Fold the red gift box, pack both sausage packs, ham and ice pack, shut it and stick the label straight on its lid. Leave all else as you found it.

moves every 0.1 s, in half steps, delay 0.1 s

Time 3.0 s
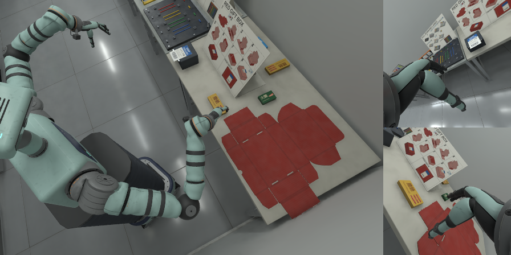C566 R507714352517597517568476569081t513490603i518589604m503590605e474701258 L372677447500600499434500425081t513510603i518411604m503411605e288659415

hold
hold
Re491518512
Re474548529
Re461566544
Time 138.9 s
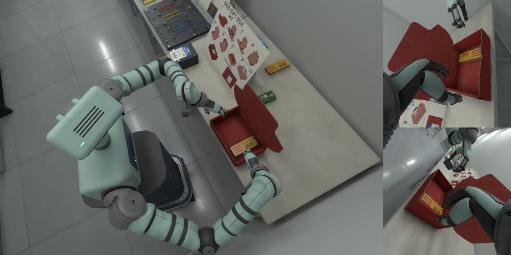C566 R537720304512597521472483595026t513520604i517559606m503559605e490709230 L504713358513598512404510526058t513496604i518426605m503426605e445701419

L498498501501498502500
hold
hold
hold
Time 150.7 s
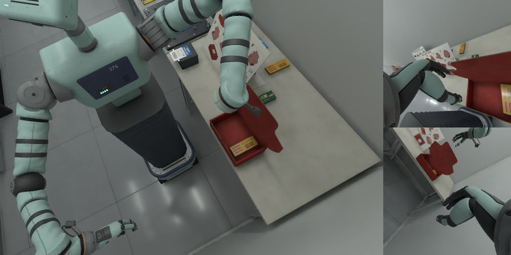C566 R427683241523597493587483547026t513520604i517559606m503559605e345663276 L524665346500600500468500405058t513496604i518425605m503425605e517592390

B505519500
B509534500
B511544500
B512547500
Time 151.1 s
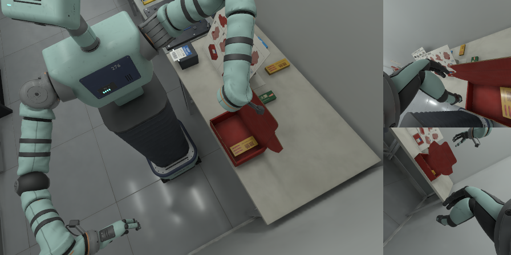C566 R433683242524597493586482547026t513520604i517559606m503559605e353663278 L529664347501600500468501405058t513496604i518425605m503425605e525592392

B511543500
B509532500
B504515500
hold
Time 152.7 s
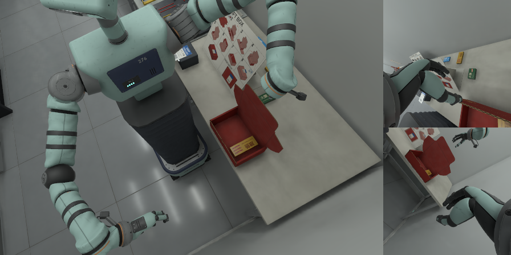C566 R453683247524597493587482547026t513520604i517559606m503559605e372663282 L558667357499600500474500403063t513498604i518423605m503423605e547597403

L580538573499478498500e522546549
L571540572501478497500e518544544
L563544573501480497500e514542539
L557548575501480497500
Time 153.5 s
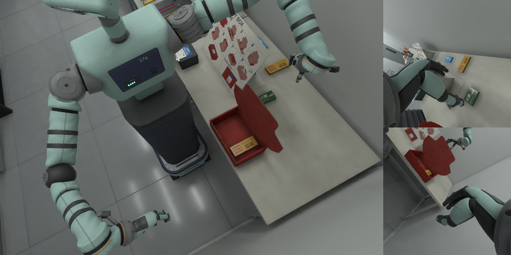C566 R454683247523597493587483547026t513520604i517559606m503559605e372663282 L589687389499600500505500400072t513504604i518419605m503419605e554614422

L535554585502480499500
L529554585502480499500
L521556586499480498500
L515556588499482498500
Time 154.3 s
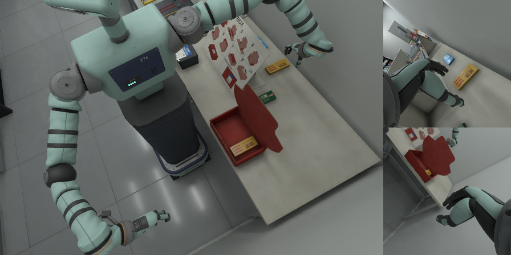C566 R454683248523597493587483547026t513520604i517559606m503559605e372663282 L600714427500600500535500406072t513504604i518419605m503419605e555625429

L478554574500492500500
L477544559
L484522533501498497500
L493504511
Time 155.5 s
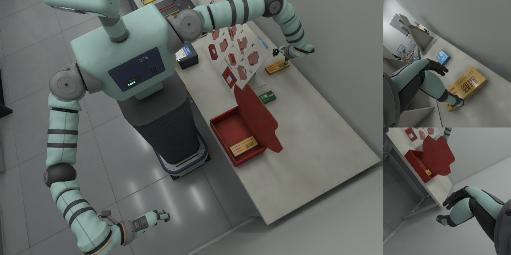C566 R454683248523597493587483547026t513520604i517559606m503559605e372663282 L596739445500600500541500409072t513504604i518419605m503419605e557637428

L496546501
L496530501
L496514501
hold
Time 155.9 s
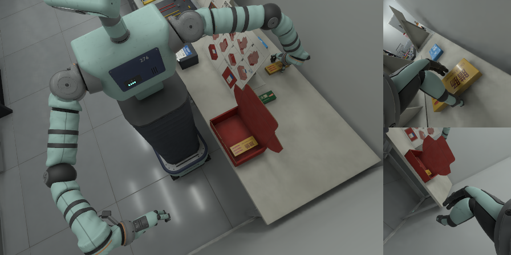C566 R454683248523597493587483547026t513520604i517559606m503559605e372663282 L596749445500600500541500409072t513504604i518419605m503419605e557649424

hold
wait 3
L498494501
hold
hold
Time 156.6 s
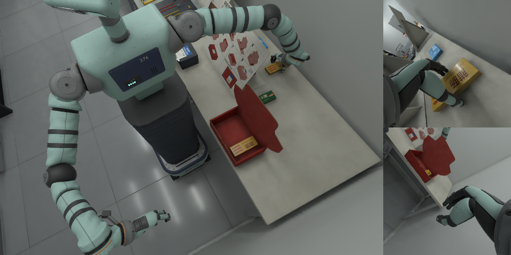C566 R454683248523597493587483547026t513520604i517559606m503559605e372663282 L596749445500600500541500409072t513504604i518419605m503419605e557649424

hold
Lt500494500i499506500m500506500
Lt500488500i499512500m500511500
Lt500488500i500512500m500512500
Lt500488500i500512500m500512500
Lt500498500i500501500m500501500
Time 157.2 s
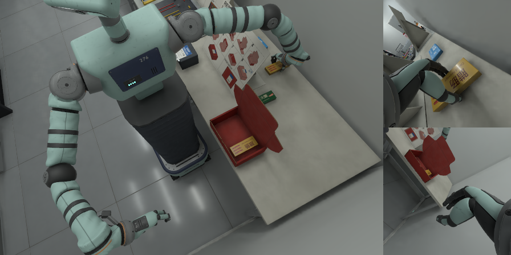C566 R454683248523597493587483547026t513520604i517559606m503559605e372663282 L596749445500600500541500409052t513494605i517429605m503428605e557649424

Lt500494500i500503500m500500499
Lt500488499i500506499m500501499
Lt500486499i500508500m500503500
L499480496t501486499i500510499m500506500
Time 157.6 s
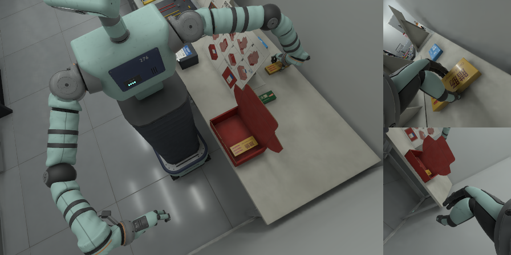C566 R454683248523597493587483547026t513520604i517559606m503559605e372663282 L596749445500600500541500409048t513491605i518431605m503430605e557649424

L500452489
L503428473i500511499m500506499
L506414453t501486498
L510414435
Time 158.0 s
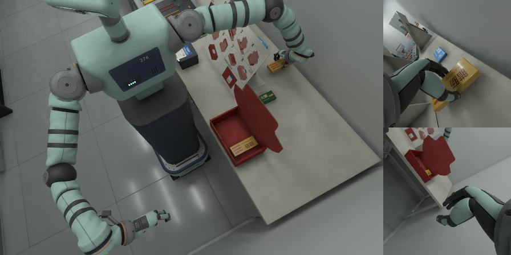C566 R454683248523597493587483547026t513520604i517559606m503559605e372663282 L597738440500600500540500408046t513491605i518432605m503431605e557641426

L511420426
L510426417
L509428414500502500500
L504428413
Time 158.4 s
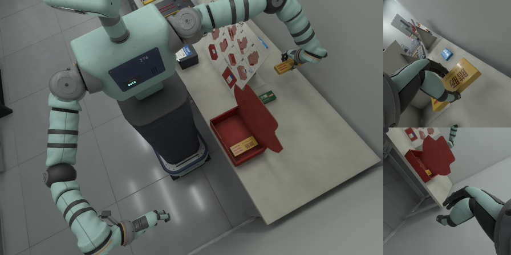C566 R454683247523597493587483547026t513520604i517559606m503559605e372663282 L600721423500600500540500408046t513491604i518432606m503432605e557630425

L499428415
L491426418
L484424421500502500500
L478422423
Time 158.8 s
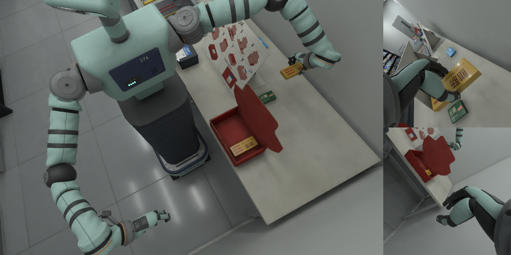C566 R454683247523597493587483547026t513520604i517559606m503559605e372663282 L600706405500600500539500408046t513491604i518432606m503432605e557624420

L473422427501502502500
L466422429
L460422432500502500500
L453424434500504500500
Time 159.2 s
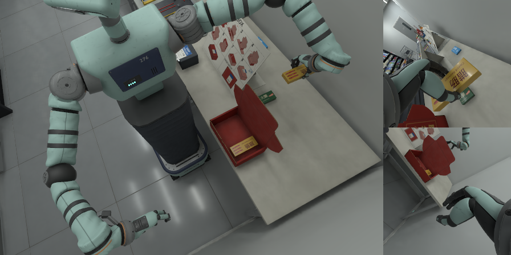C566 R454683247523597493587483547026t513520604i517559606m503559605e372663282 L594689388500600500538500407046t513491604i518432606m503432605e556617416

L443426438
L436428442498504501500
L429434445498504501500
L421440448501504502500
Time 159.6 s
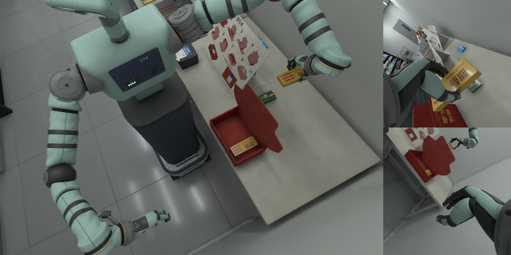C566 R454683247523597493587483547026t513520604i517559606m503559605e372663282 L581674375501600499535499406046t513491604i518432606m503432605e554610413

L416446450501506502500
L410454452501506502500
L405462456501506502500
L399472458501508502500
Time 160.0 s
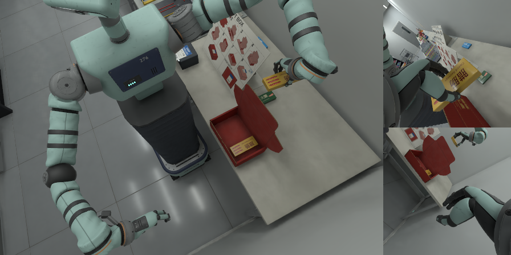C566 R454683247523597493587483547026t513520604i517559606m503559605e372663282 L563663364501600500531500405046t513491604i518432606m503432605e551604410

L396484461499508503500
L397498463499508503500
L398514465501508502500
L401530468501510502500
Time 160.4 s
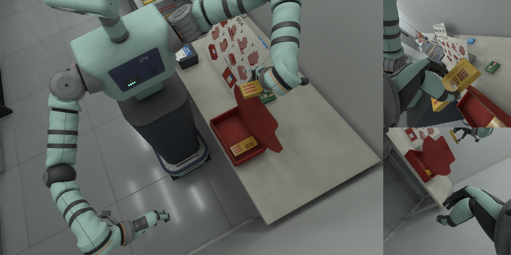C566 R454683247523597493587483547026t513520604i517559606m503559605e372663282 L538662354501600501523500403046t513491604i518432606m503432605e550603400

L405546469499514503500
L415560471499518503500
L425574476499524503500
L441580483499530503500
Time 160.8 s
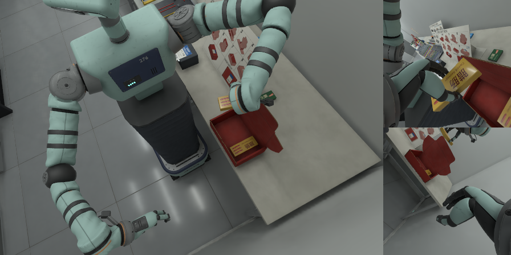C566 R454683247523597493587483547026t513520604i517559606m503559605e372663282 L522672348501600501512501401046t513491604i518432606m503432605e550608389

L459576487499534503500
L476568494499538503500
L489560498499538503500
L497554499499538503500
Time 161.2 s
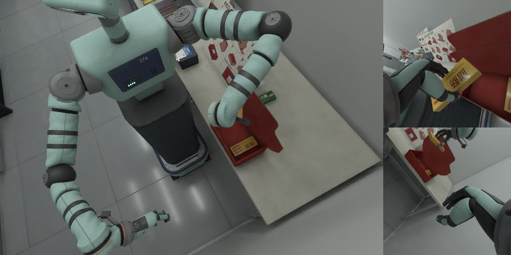C566 R454683247523597493587483547026t513520604i517559606m503559605e372663282 L514689345501600501485501401046t513491604i518432606m503432605e548617376

L503550501498538501500
L508544504498536501500
L510542503500536500500
L512540504500538500500t502485498i499509498
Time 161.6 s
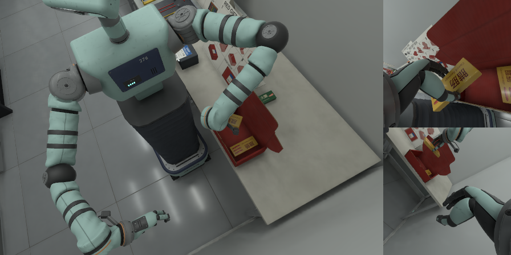C566 R454683247523597493587483547026t513520604i517559606m503559605e372663282 L515700345500600500458500409046t513491604i518432606m503432605e546621371

L515540505500538500500
L517540505500538500500
L517538506498538501500
L517538506498536501500
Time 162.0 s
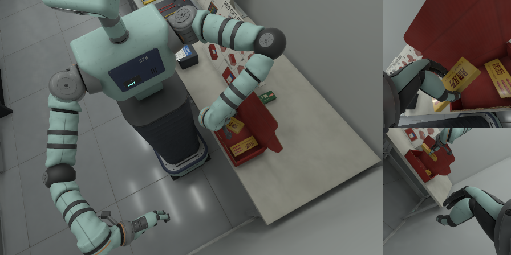C566 R454683247523597493587483547026t513520604i517559606m503559605e372663282 L518710345500600501433500426046t514490604i517432605m503432605e545623368

L520538508500536500500
L520538508500538500500
L520540508499538498500
L515530507499528498500t500486498i499510499m501505499
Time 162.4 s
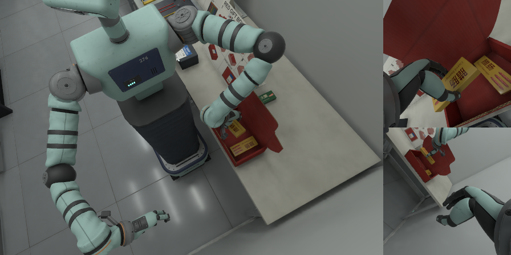C566 R454683247523597493587483547026t513520604i517559606m503559605e372663282 L523719347500600500415500447046t514490604i517432605m503432605e545626367

L507512506498514501500
hold
hold
hold
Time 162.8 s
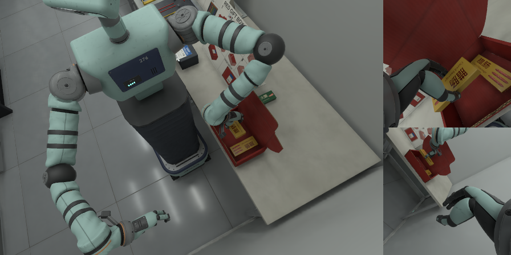C566 R454683247523597493587483547026t513520604i517559606m503559605e372663282 L524723347500600500410500456046t514491604i517432605m504432605e545628367

hold
hold
L501498502t499486498
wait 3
L505532507500502500500
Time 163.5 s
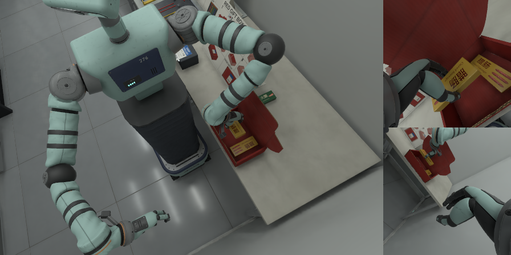C566 R454683247523597493587483547026t513520604i517559606m503559605e372663282 L525723347500600500410500456046t513491604i517432605m504432605e545628367

L508568510500504500500
L507580508500504500500
L506574504
L501560504
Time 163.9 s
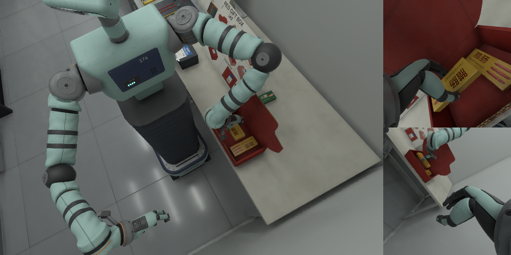C566 R454683247523597493587483547026t513520604i517559606m503559605e372663282 L526735348500600500409500458046t513491604i517432605m504432605e544637366

L499544504
L499530504
L499522503
L500510500
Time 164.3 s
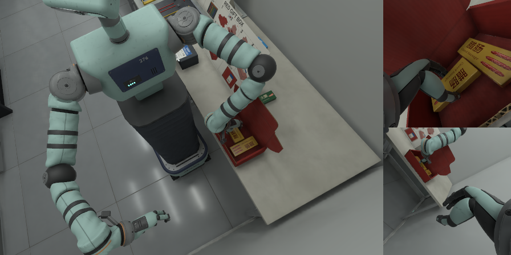C566 R454683247523597493587483547026t513520604i517559606m503559605e372663282 L526746349500600500409500458046t513491604i517432605m504432605e543646364

hold
hold
L499496503
Lt500489500i500507500m500503500
L499490503t500496500i500502500m500501500
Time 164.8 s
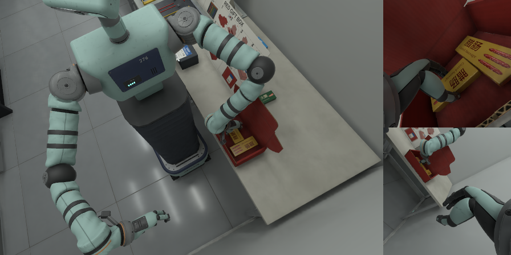C566 R454683247523597493587483547026t513520604i517559606m503559605e372663282 L526748348500600500409500458046t513491604i517432605m504432605e542648364

L499482503t500501500i500499500m500499500
L499468503t500501500i500499500m500499500
L498452501500498500500t500501500i500498500m500498500
L496428499500492500500t500502500i500498500m500498500
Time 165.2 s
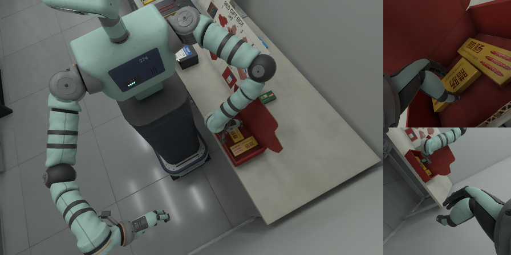C566 R454683247523597493587483547026t513520604i517559606m503559605e372663282 L526745349500600500409500458050t513493604i517431605m504430605e543645364

L491408499500486500500t500505500i500494500m500494500
L486398497500478500500t500510500i500489500m500489500
L484394497502472499500
L482396496502466499500
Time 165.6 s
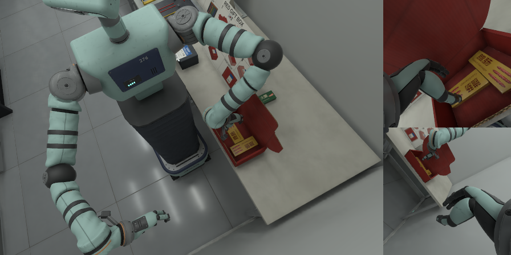C566 R454683247523597493587483547026t513520604i517559606m503559605e372663282 L524726348500600499414499449061t513498605i517424605m504424605e545631367

L482402496500464500500
L482410498500462500500
L485416499503462501500i501500500
L489420500503462501500
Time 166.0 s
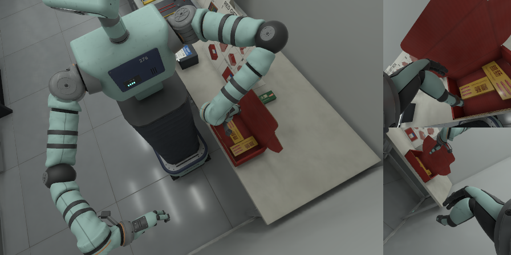C566 R454683247523597493587483547026t513520604i517559606m503559605e372663282 L520703347500600499433500426072t513503604i517419605m504419605e545616372

L492422503500462500500
L499424504500462500500
L507426508502462499500
L520426514502462499500
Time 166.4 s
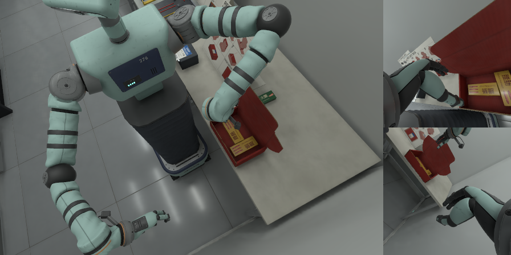C566 R454683247523597493587483547026t513520604i517559606m503559605e372663282 L519688347500600499453499412072t513503604i518419605m504418605e546610377

L534426517500462500500
L550428526500462500500
L565434534500462500500
L576446540500464500500
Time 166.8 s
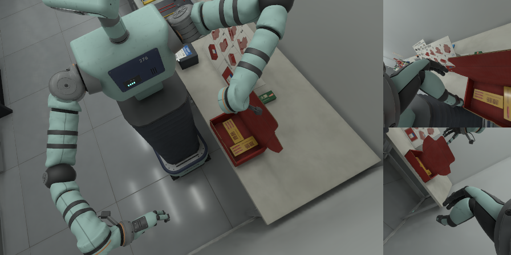C566 R454683247523597493587483547026t513520604i517559606m503559605e372663282 L527672350500600499481500402072t513503604i518419605m504418605e548603389

L587460545502468499500
L591478552502470499500
L591496558502472499500
L588516560501474497500
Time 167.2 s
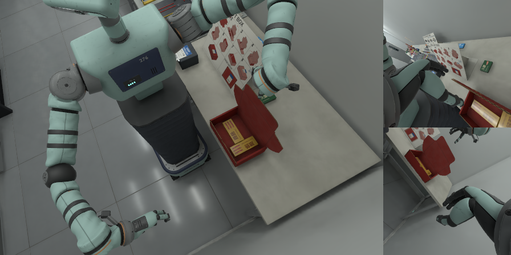C566 R454683247523597493587483547026t513520604i517559606m503559605e372663282 L545664360499600499506499400072t513503604i518419605m504418605e549600405

L582534562501476497500
L574550562501480497500
L563562562501482497500
L551574558501484497500
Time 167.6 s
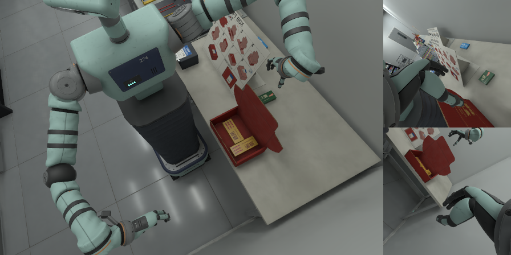C566 R454683247523597493587483547026t513520604i517559606m503559605e372663282 L563671372499600499525500403072t513503604i518419605m504418605e552605416

L540582556501486497500
L529588551501490497500
L522592547499492498500
L515594541499494498500
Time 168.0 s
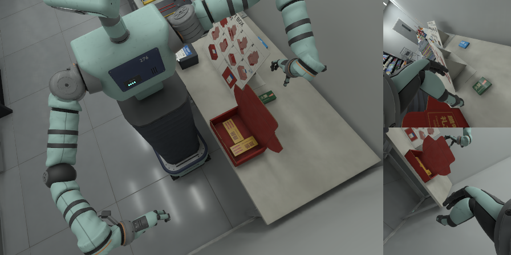C566 R454683248523597493587483547026t513520604i517559606m503559605e372663282 L573689384500600500535501406072t513503604i518419605m504418605e554613421

L509596537499494498500
L505598530
L501598527500496500500
L497588522
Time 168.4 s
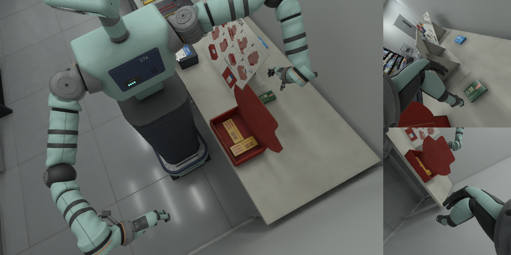C566 R454683248523597493587483547026t513520604i517559606m503559605e372663282 L576711392500600500539500408072t513503604i518419605m504418605e557622419

L495574517
L497542510497500499500
hold
hold
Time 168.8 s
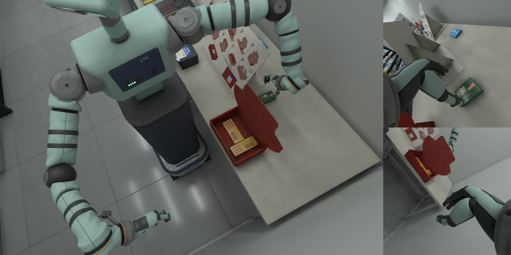C566 R454683247523597493587483547026t513520604i517559606m503559605e372663282 L576728396499600500541501409072t513503604i518419605m504418605e558630414

hold
L496496501
hold
L496520501
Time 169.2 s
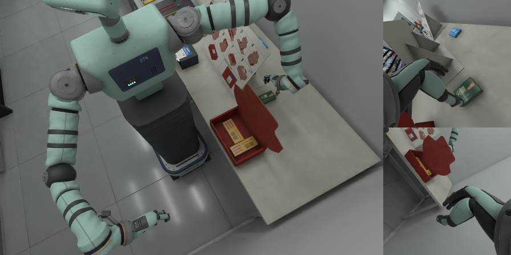C566 R454683248523597493587483547026t513520604i517559606m503559605e372663282 L576728396500600500541500409072t513503604i518419605m504418605e558630415

L494558500
L491578499
L494572500499502498500
L496556501
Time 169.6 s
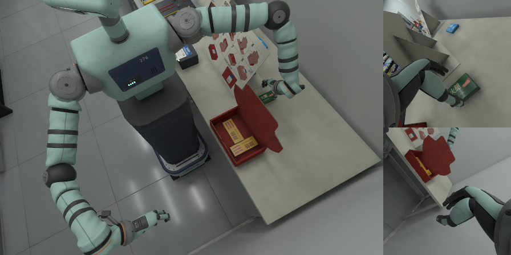C566 R454683247523597493587483547026t513520604i517559606m503559605e372663282 L575739395499600500541500409072t513503604i518419605m504418605e559637410

L496540501
L496522501e499520479
L498506501e500508487
hold
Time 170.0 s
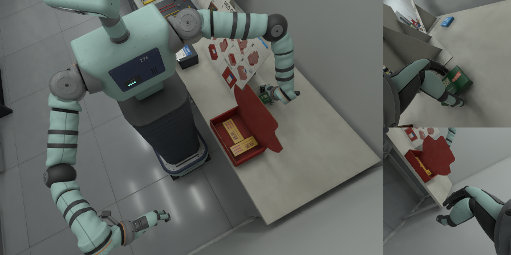C566 R454683248523597493587483547026t513520604i517559606m503559605e372663282 L574749395500600500540500408072t513503604i518419605m504418605e559645406

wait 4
L496496501
hold
hold
Lt500497500i500503500m500503500
Lt500491500i500509500m500508500
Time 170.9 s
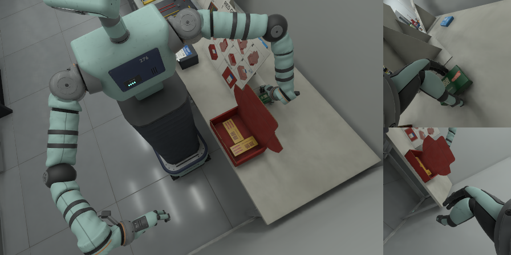C566 R454683247523597493587483547026t513520604i517559606m503559605e372663282 L574749395500600500540500408072t513503604i518419605m504418605e559645406

Lt500488500i500513500m500512500
Lt500488500i500512500m500512500
Lt500489500i500505500m500510500
Lt500502500i499500500m500505500
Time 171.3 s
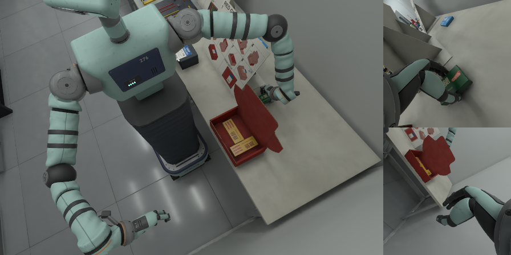C566 R454683247523597493587483547026t513520604i517559606m503559605e372663282 L574749395500600500540500408050t513493605i518431605m504430605e559645406

Lt500497500i500503500m500500499
Lt500491499i500506499m500501499
Lt501484499i500509499m500503499
hold
